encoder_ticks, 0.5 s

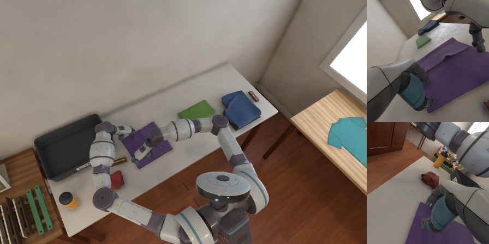R joints 118 22 -82 100 91 -58 -12, 668 185 43, 0 3 -100, 4 100 3, 37, tips 22 30 153, 30 86 154, 6 87 154. L joints 119 39 -79 67 118 -75 -65, 881 191 42, 0 -5 -100, -3 100 -5, 39, tips 22 -28 153, 30 -87 155, 6 -88 155. Torso joints 273. Base. Camera 50 409 1546, 41 -36 -84, -56 -83 8
3396,2300,1112,3189,3084,1387,1910,37,22,30,153,30,86,154,6,87,154,3403,2493,1149,2810,3390,1193,1307,39,22,-28,153,30,-87,155,6,-88,155,273,0,0,2048

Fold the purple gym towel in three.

3391,2295,1110,3185,3078,1390,1909,40,22,27,153,30,88,155,6,88,154,3398,2494,1150,2806,3388,1193,1302,40,22,-27,154,30,-89,155,6,-88,155,273,0,0,2048
